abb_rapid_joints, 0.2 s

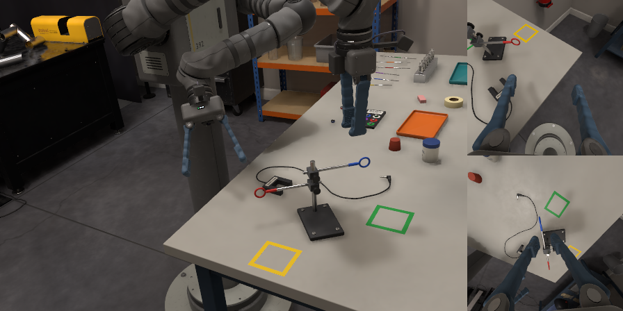R joints 120 -18 140 61 18 89 -94, 667 -257 205, 0 0 -100, 70 -71 0, 25. L joints 86 -22 -103 96 -163 85 49, 355 -345 85, 48 -47 -74, -80 -58 -15, 124. Camera 1012 -1060 617, -56 68 -47, 80 58 -12
T_ROB_R: MoveAbsJ [119.6,-18.3,139.6,61.0,18.5,89.3,-94.4], vmax, fine, tool0;
T_ROB_R: g_MoveTo 25.3;
T_ROB_L: MoveAbsJ [85.9,-22.4,-103.0,95.5,-162.8,84.7,49.0], vmax, fine, tool0;
T_ROB_L: g_MoveTo 124.0;

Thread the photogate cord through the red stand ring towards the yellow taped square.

T_ROB_R: MoveAbsJ [114.9,-19.3,141.0,52.3,17.4,90.4,-120.3], vmax, fine, tool0;
T_ROB_L: MoveAbsJ [85.7,-23.5,-103.6,94.4,-164.1,84.6,50.3], vmax, fine, tool0;
